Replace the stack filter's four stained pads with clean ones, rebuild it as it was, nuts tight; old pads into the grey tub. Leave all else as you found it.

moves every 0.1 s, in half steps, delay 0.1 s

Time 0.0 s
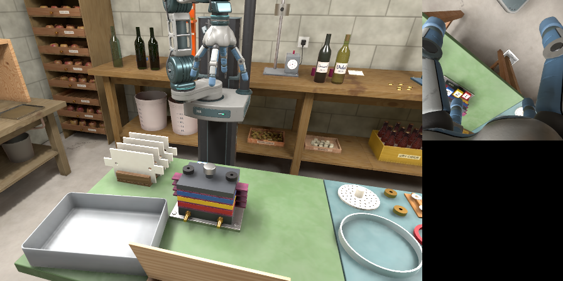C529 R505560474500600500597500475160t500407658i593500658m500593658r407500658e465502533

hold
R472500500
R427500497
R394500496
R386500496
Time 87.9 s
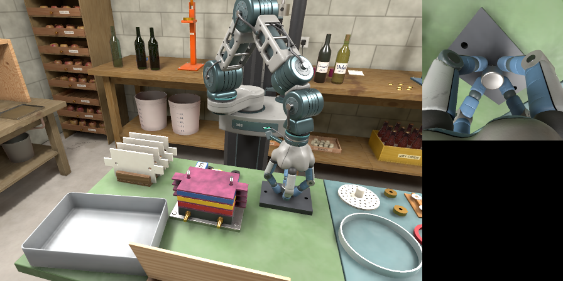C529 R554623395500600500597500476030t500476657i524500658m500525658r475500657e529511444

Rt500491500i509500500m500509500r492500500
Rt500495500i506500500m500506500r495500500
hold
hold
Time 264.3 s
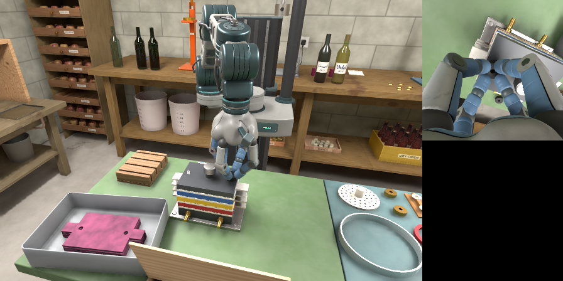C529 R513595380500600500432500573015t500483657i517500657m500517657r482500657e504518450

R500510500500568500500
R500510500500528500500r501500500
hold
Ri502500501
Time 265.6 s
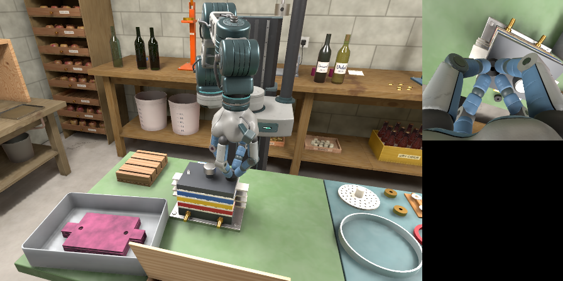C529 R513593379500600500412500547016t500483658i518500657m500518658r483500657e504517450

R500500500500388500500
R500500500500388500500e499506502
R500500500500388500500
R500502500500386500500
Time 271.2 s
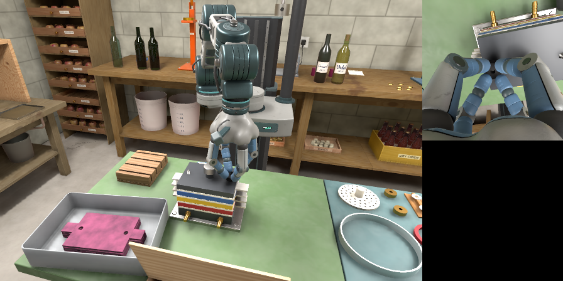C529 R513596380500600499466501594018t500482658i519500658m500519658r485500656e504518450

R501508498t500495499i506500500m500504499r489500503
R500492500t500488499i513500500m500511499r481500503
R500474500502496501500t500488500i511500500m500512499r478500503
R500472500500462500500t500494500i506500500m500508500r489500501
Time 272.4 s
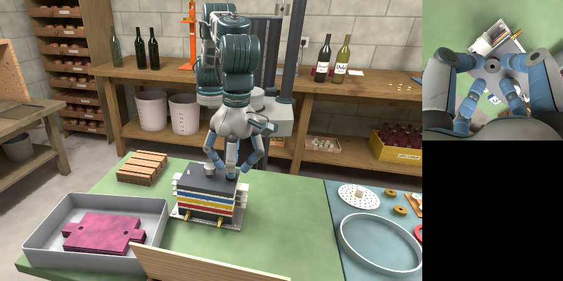C529 R513592379500600500400500498038t500471657i529500658m500528657r472500657e504516451

R500500500502406501500e501506498
R500500500500406500500
R499504502500412500500
R500516500500444500500
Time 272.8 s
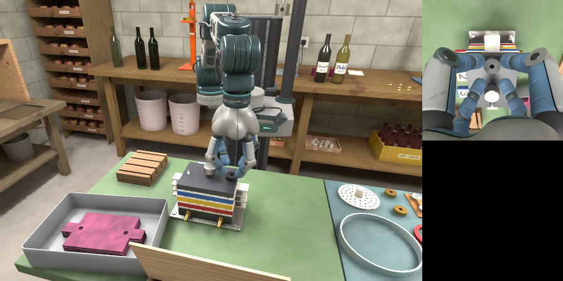C529 R513592380500600500424500435038t500471657i529500658m500528657r472500657e504517451

R501530498
R500532500
R499524502
R500512500500500500500
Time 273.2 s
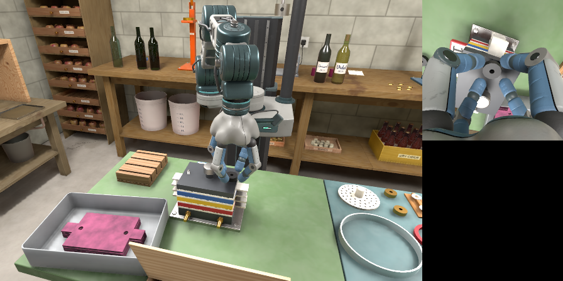C529 R513597379500600500436500423038t500471657i529500658m500528657r472500657e504518450

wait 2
R500500500
Rt500505500i494500500m500495500r505500500
hold
Rt500505500i494500500m500495500r505500500
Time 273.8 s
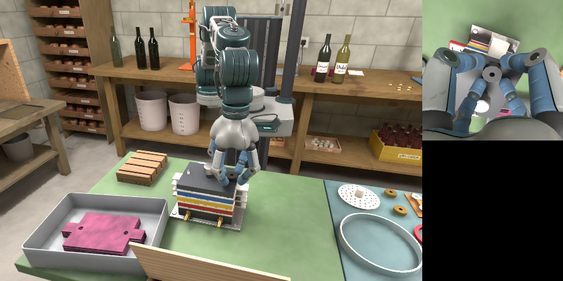C529 R513598380500600500436500423033t500474658i526500658m500526657r474500657e504518450

Rt500505500i495500500m500495500r505500500
Rt500505498i491500496m500492497r508500497
Rt500516492i475500486m500477487r524500487
Rt500524485i463500474m500465476r536500475
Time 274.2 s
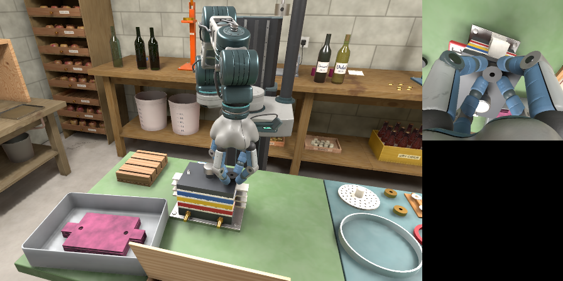C529 R513598380500600500436500423025t500477658i522500658m500522657r477500658e504518450

Rt500522487i466500478m500468479r533500478
Ri467500477r533500478
Rt500523486i464500474m500465476r536500475
R500498500500506500500t500525485i462500472m500464474r537500473
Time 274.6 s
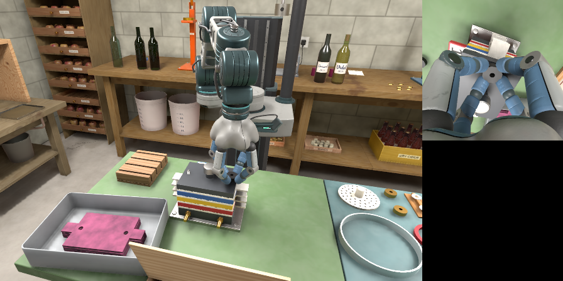C529 R513598380500600500437500423022t500479656i520500657m500520656r479500656e504518450

R500498500500526500500m500463474r538500473
R500498500500546500500t500525484i461500471m500463473r539500472e499508502
R500498500500558500500
R500496500500560500500
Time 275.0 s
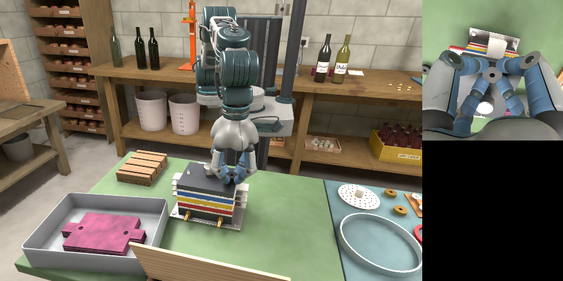C529 R513599380500600500421500439022t500479656i520500657m500520656r479500656e504519450

R500496500500560500500
R500496500498556499500
R500496500498536499500
R500496500500514500500
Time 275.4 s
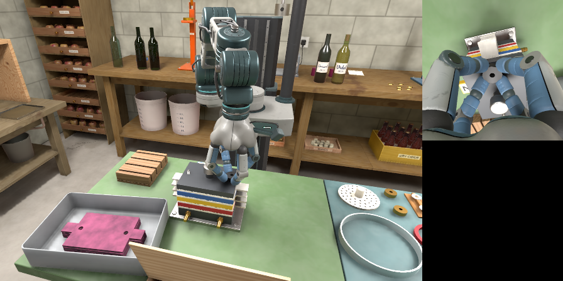C529 R513599380500600500403500475022t500479656i520500657m500520656r479500656e504519450

R500496500500504500500
hold
Rt500520489i469500480m500470481r531500480
Rt500507497i488500495m500489495r511500495
Rt500499500i501500500m500501500r499500500
Rt500497500i503500500m500503500r497500500
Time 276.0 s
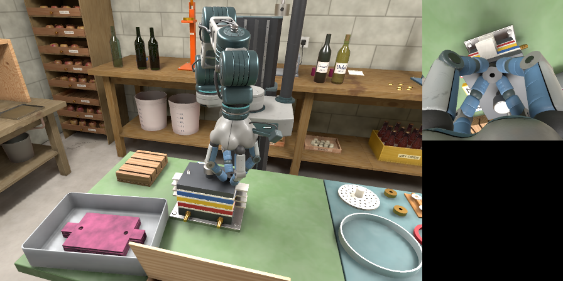C529 R513598380500600500403500478024t500478656i521500657m500521656r478500657e504519450

R500498500t500497500i503500500m500503500r497500500
Ri502500499
hold
Ri503500500m500502500r499500500
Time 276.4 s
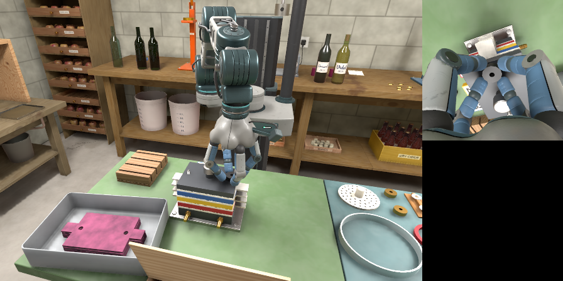C529 R513598379500600500402500478030t500475656i524500657m500524657r475500657e504519450

R500502500500494500500t500498500i503500500m500503500r498500500
R500502500500464500500t500498501i503500501
R500500500500430500500t500498501m500502501r498500501
R500498500500414500500m500502501
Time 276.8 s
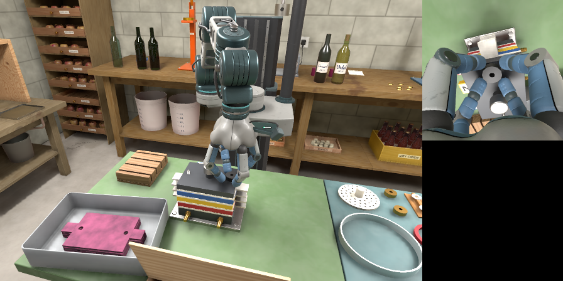C529 R513598379500600500411500454035t500473657i527500657m500527657r473500657e504518450

R500500500500418500500t500499500i501500500r499500500e499506502
R500500500500448500500
hold
hold
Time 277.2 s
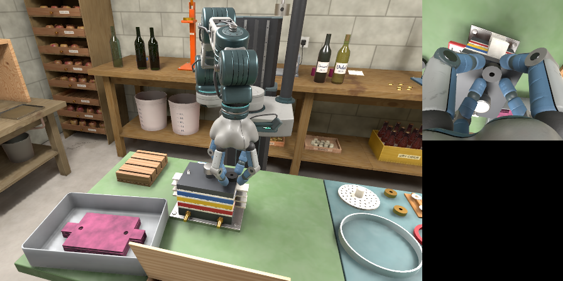C529 R513598379500600499436500423037t500472657i528500657m500528657r472500657e504519450

R500500500502500501500r499500500
hold
R500500500500500500500
hold
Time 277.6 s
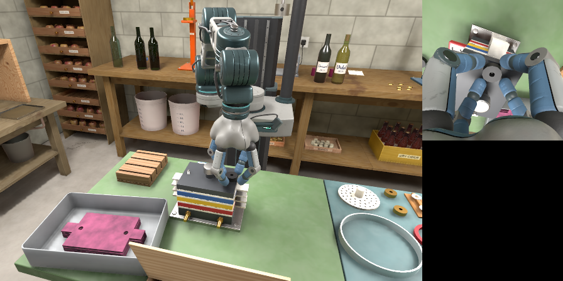C529 R513598379500600500436500423037t500472657i528500657m500528657r472500657e504519450

hold
Rt500504500i495500500m500495500r504500500
hold
Rt500504500m500495500r504500500
Rt500504500i495500500m500495500r504500500
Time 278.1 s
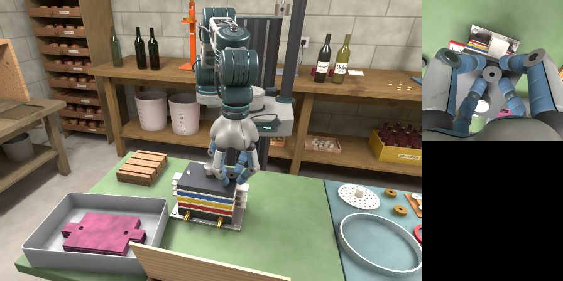C529 R513598379500600500436500423031t500475657i525500657m500525658r474500657e504519450

Rt500499500r504500500
Rt500501500i499500500m500499500r501500500
Rt500511495i484500492m500483492r516500493
Rt500522488i469500480m500468480r531500481
Rt500527483i460500471m500460471r539500472
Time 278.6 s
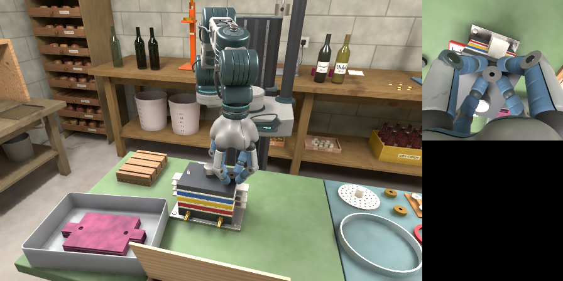C529 R513598379500600500436500423024t500477657i521500657m500521657r478500657e504519450

Rt500526485i462500474m500462473r538500474
R500498500500504500500t500527484i461500472m500461471r539500472
R500498500500526500500i461500471m500460470r539500471
R500498500500548500500r540500471
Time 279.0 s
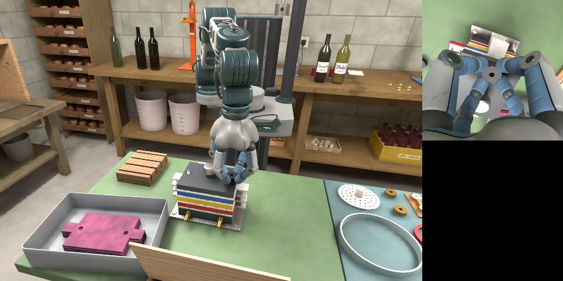C529 R513598379500600500431500428023t500478656i520500656m500520657r478500657e504519450

R502498501500558500500
R500498500500560500500
R500498500500560500500
R500498500498556499500
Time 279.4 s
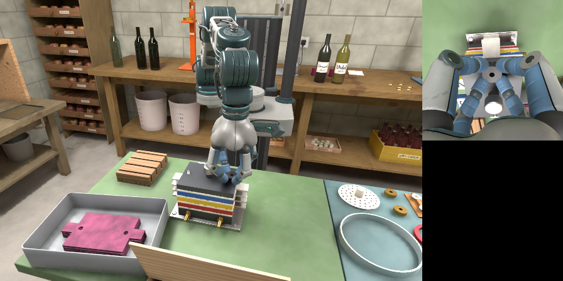C529 R513598379500600500407500463022t500479656i520500656m500520657r479500656e504518449

R500498500498538499500
hold
hold
R500500500500500500500
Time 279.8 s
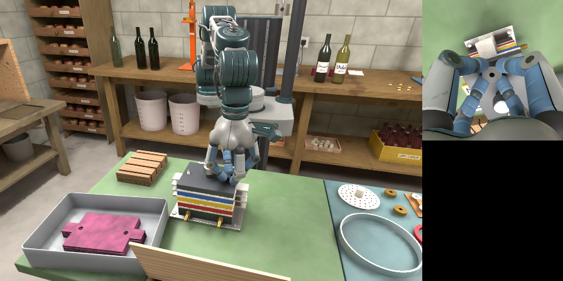C529 R513598380500600500403500478022t500479656i520500656m500520657r479500656e504518450

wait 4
Rt500522487i466500477m500465476r535500476
Rt500510495i485500492m500484492r516500492
Rt500499500i501500500m500501500r499500500
Rt500497500i503500500m500503500r497500500
Rt500497500i503500500m500503500r497500500
